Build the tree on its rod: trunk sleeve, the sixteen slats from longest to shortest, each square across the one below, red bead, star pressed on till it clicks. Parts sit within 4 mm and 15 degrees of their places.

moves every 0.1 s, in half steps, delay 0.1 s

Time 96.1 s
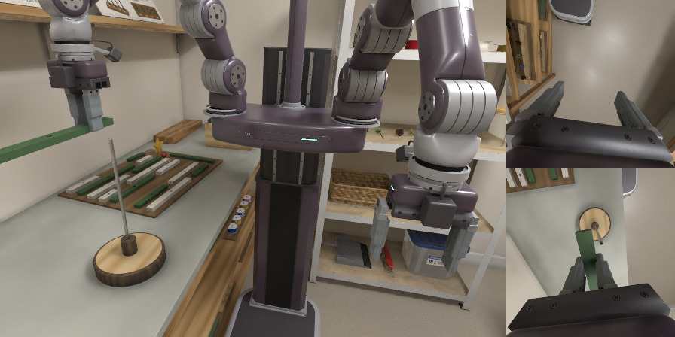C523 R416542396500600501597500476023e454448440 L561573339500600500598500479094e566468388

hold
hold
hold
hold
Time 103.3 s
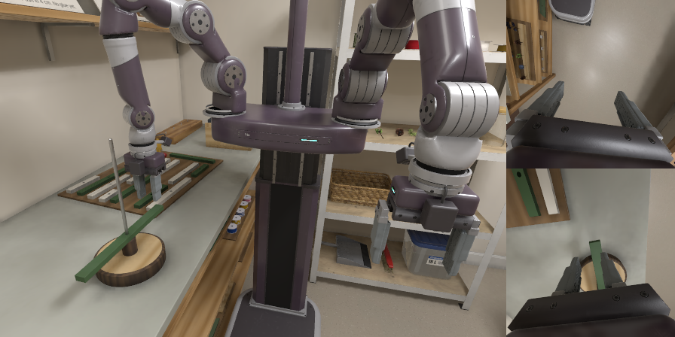C523 R429599434501600500597499476038e429473432 L561574338500600500598500479094e566468388

R441514603502502500500
R438518602502502500500
R438520602
R438520602502502502500
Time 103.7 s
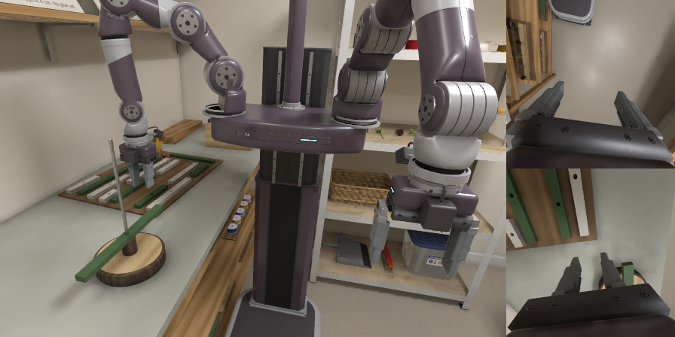C523 R416601455502600500597498474038e419473453 L561574338500600500598500479094e566468388

R440520599500502502500
R440520599500504502500
R442520601
R438520602
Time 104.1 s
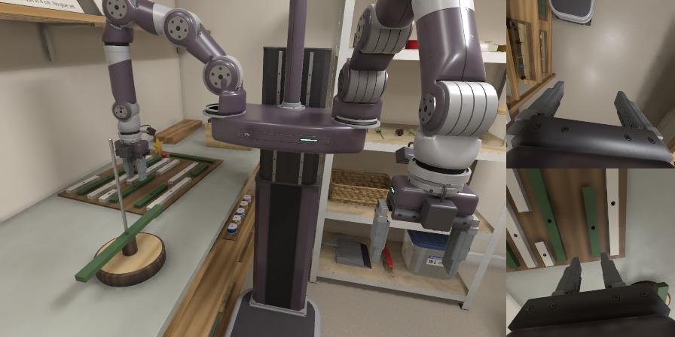C523 R403606475501600500596499473038e413478472 L561574338500600500598500479094e566468388

R439518604
R439518604502502502500
R441518603
R439518604502502500500
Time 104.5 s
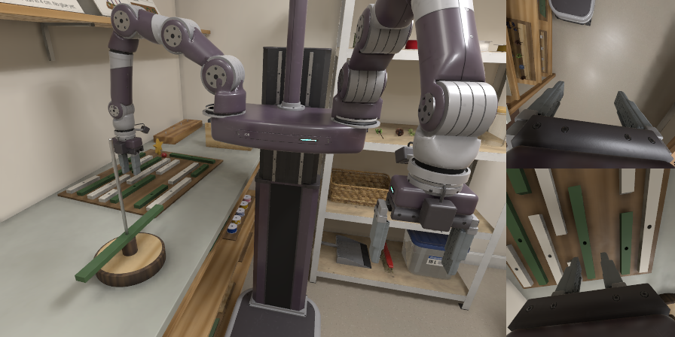C523 R390610495501600499596499472038e411485488 L561574338500600500598500479094e566468388

R439518604502502500500
R440518601502502502500
R442518599
R446516593502502502500
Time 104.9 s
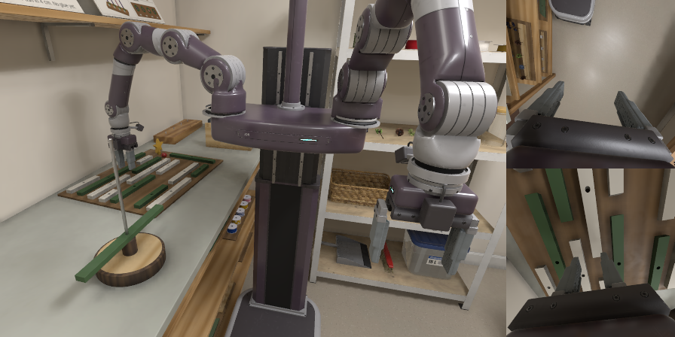C523 R377614516502600499596498471038e409496500 L561573338500600500598500479094e566468388

R453514582
R458514570500502502500
R469510555
R477508540
